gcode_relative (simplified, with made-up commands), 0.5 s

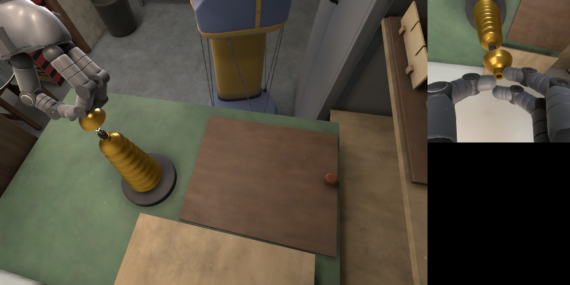R 790 -363 1307, 43 13 -89, 4 99 17, 1, tips 0 -15 159, 15 15 161, -15 1 157. Base. Camera 1039 -103 1624, -47 -7 -88, 5 99 -10

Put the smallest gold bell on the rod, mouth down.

G91 G1 X2.5 Y-4.6 Z-2.2 A-0.2 B-0.3 C0.2 S0.0
